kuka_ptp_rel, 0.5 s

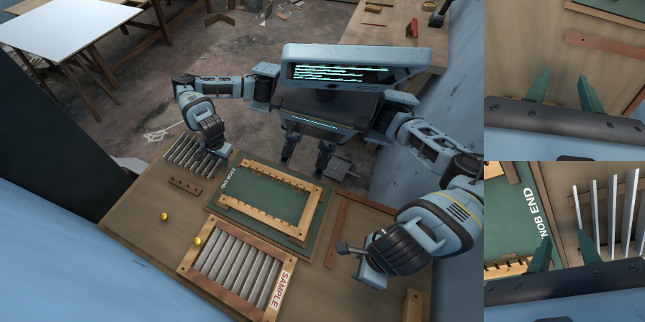R joints 138 64 -92 122 -77 97 61, 427 -297 947, 0 0 -100, -5 -100 0, 42. L joints 146 31 -106 69 -70 95 -57, 617 243 1006, 1 0 -100, -100 5 -1, 45. Torso joints 331. Base. Camera 811 25 1675, -48 -28 -83, -42 91 -6

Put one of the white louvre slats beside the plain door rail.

R: PTP_REL {A1 -2.35, A2 4.29, A3 -0.66, A4 0.62, A5 -2.78, A6 -1.44, A7 -3.96}
R: GRIP(41.1)
